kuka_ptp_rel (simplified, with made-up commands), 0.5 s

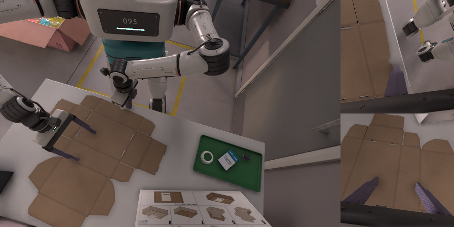R joints 108 55 -125 102 -66 42 -33, 509 -196 827, 21 45 -87, 90 -43 -1, 110. L joints 106 5 -110 109 -80 68 -16, 326 -26 822, 0 0 -100, -90 43 0, 0. Torso joints 289. Base. Camera 682 66 1548, -40 13 -91, 5 99 12

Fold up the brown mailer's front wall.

R: PTP_REL {A1 -4.01, A2 -1.47, A3 -0.36, A4 -1.99, A5 -0.99, A6 -3.07, A7 -0.77}
L: PTP_REL {A1 -0.26, A2 0.00, A3 -0.03, A4 -0.67, A5 0.25, A6 0.12, A7 -0.72}
